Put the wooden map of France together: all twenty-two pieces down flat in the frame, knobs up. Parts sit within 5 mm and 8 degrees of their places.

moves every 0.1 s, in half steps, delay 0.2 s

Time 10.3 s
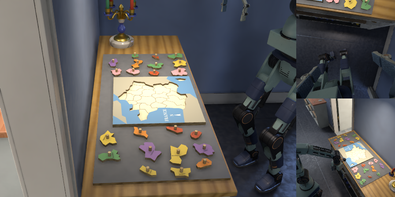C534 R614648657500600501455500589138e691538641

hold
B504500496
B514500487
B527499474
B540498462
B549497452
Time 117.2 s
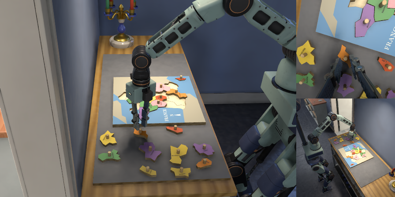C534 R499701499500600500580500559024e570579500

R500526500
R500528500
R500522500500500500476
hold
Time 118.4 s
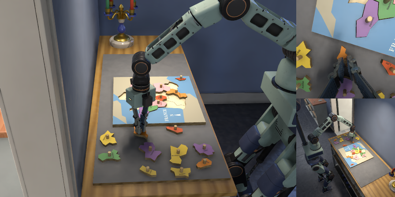C534 R499706499500600500580500559010e568582500

R498454513500484500500
R498466527500468500500
R494478541500450500500
R494490555501434499500
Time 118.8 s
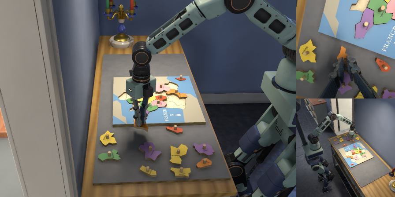C534 R499697500500600500577500564010e571577501

R492496562501424499500
R493500566500418500500
R492500568500416500500
R490500566500418500500
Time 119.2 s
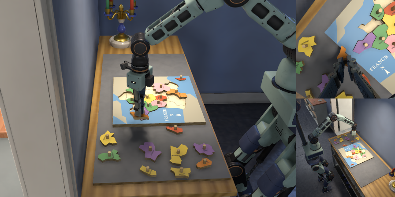C534 R498693511500600501539499592010e571575511

R492500565500418500500
R493502566500416500500
R493502566500418500500
R493500561500426500500
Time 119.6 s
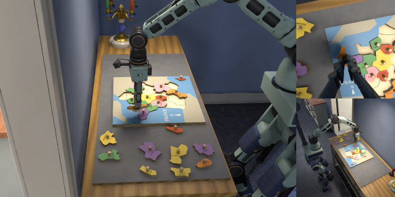C534 R496693526500600500477500597010e570577524

R492500548500440500500
R496510534500454500500
R498522524500468500500
R498526515500482500500
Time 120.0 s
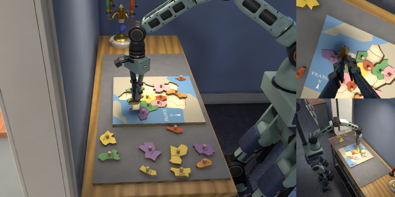C534 R494693539500600500430500571010e570579535

R500526506
R500516500501498501500
R501506499
R501500499500500500500
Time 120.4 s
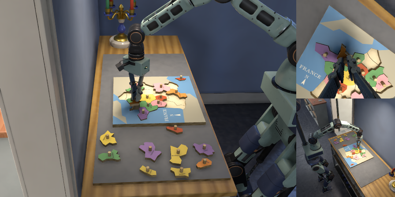C534 R494699542500600500419500559010e568583538

hold
hold
R500506500
R499514501
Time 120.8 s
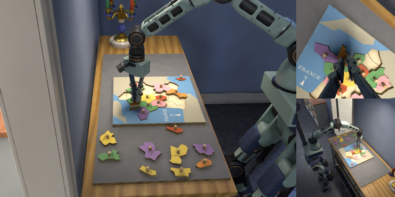C534 R494699542500600500419500559010e568583538

R499518501
R500516500
R501514499
R500516500
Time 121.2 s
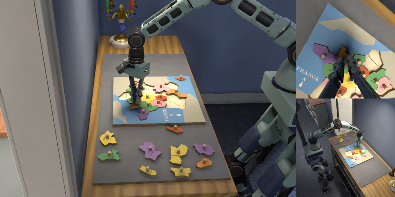C534 R494702542500600500419500559010e567585538

R500512500
R500504500
hold
hold
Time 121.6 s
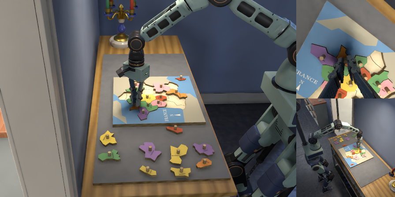C534 R494705542500600500419500559010e566586538

R500500500500500500513
hold
hold
hold
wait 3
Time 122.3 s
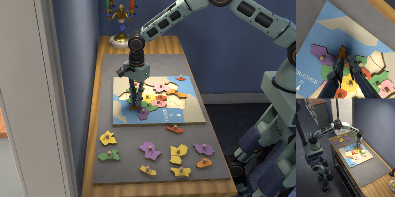C534 R494705542500600500419500559020e566586538

hold
R500490500
R500468500
R504460496
R512472489
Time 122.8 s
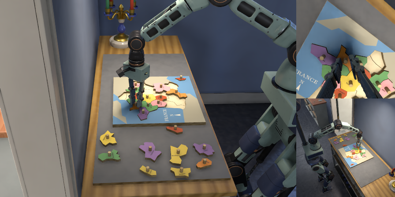C534 R494704542500600500419500559023e567586538

R528486474497498500500e518472502
R546490455497494500500
R566494439499492501500
R581498423499492501500
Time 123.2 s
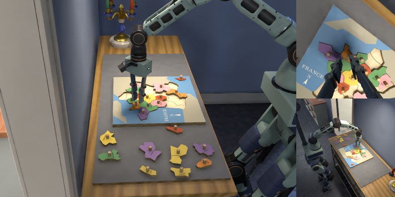C534 R497698539500600499419500558023e570580538

R590498417497492500500
R593498415497492500500
R585500418497492500500
R577500427497492500500
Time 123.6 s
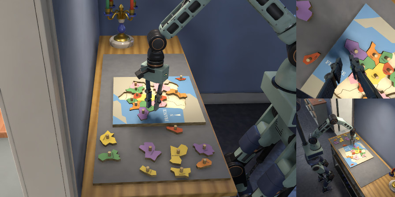C534 R514697523498600498415500553023e579567532

R560504444497494500500
R544510459497496500500
R525516477
R512518489
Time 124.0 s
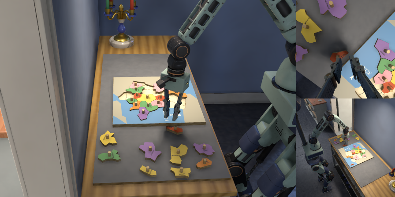C534 R531697508497600496412499548023e586559525

R503514497
R500506500
hold
R500500500
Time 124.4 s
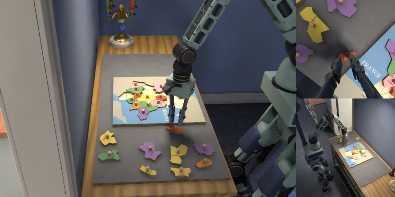C534 R534700504497600496412500548023e585560523

hold
R500508500
R500520500
R500526500
R500524500
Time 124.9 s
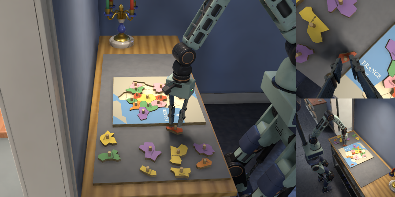C534 R534701504497600496412500548023e584560523

R500518500500500500476
hold
hold
hold
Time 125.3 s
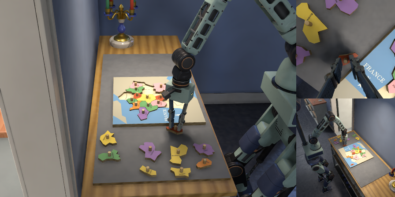C534 R534706504498600495412500548022e581563523

hold
hold
R500488500
R500466500
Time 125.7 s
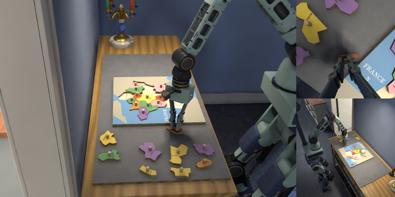C534 R534706504497600495412500548010e581563523

R498450504500502500500
R491450511500508500500
R474460524499520499500
R454472545499534499500
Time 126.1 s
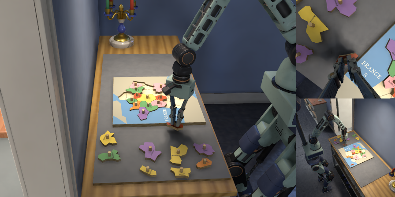C534 R534700505497600496412500548010e585560524

R439484564500546500500
R425494578500558500500
R417500584500566500500
R414502590501568501500
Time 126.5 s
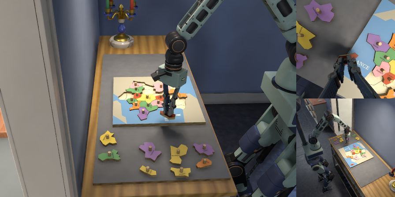C534 R525693514497600496427500568010e586559527

R417500587503566500500
R416500586503566500500
R416500586503566503500
R414500587503568503500
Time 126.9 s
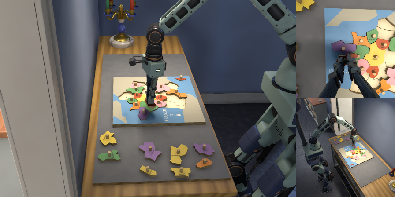C534 R507693534496600498470501595010e577569530

R419500583501564501500
R428500572501556501500
R442506559501544504500
R459514541501530504500
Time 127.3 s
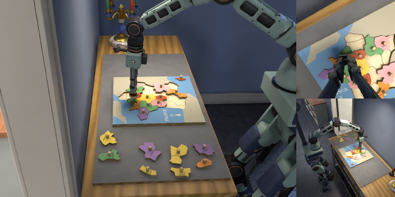C534 R489693552497600500519500598010e567583533

R476524525501518501500
R488528511501508501500
R496522504
R500510500
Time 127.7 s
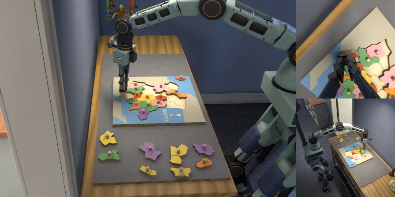C534 R479696562496600502543500590010e561597536

R501502499500500500500
hold
hold
R499506501
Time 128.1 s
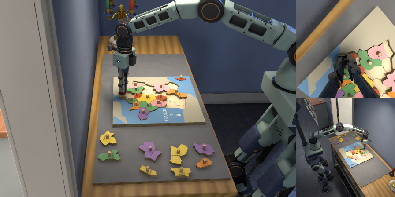C534 R479699562496600502544500590010e560598536

R499512501500502500500
R500516500
R501516499
R501516499
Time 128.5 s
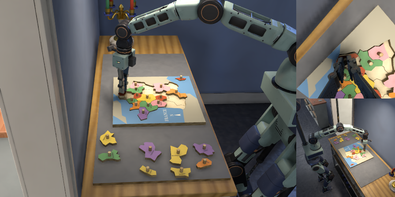C534 R479701562496600502545500589010e560599536

R500516500
hold
hold
R500500500
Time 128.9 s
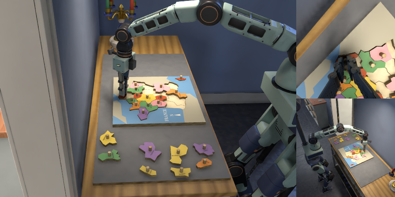C534 R479705562496600502545500589010e559601536

hold
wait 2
R500500500500500500513
hold
hold
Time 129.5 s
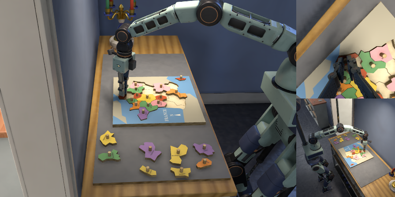C534 R479705562496600502545500589010e559601536

hold
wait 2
R500490500
R500470500
R500462494500498500500
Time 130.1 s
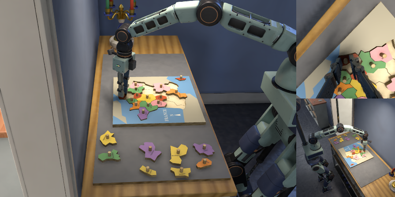C534 R479705562496600502545500589024e559601536

R498472486500494500500
R494486467500486500500
R491490443500478500500
R489494420500470503500
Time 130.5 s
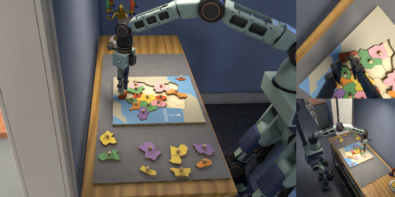C534 R479699561495600502543500590024e560598535

R486500402500464503500
R483500390501458501500
R483500388501458501500
R485500389500458503500
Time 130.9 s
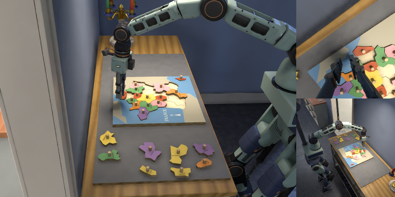C534 R476697544494600501523501597024e560594529

R485500389499456501500
R483500388499456501500
R483500390500458503500
R486500393500460503500
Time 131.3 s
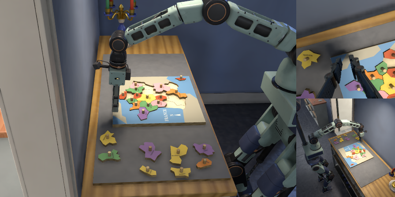C534 R473697520492600499490500599024e559595519

R488502408499464501500
R490504430499472501500
R492510450499480501500
R494514467499488501500
